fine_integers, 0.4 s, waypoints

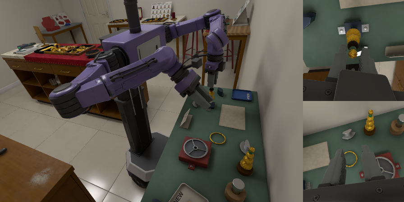R 517 -202 216, 72 7 -69, 10 -99 0, 30. L 456 47 145, 0 0 -100, -9 -100 0, 26. Base. Camera 662 -667 578, -53 61 -58, 81 58 -13
51666,-20199,21582,-28471,-1440,-12260,3043,45602,4687,14530,31386,-1379,4,2559,0,0,0

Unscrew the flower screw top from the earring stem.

51634,-20196,21565,-28468,-1438,-12258,3043,45570,4781,14561,30190,-8641,7,2559,5,0,1
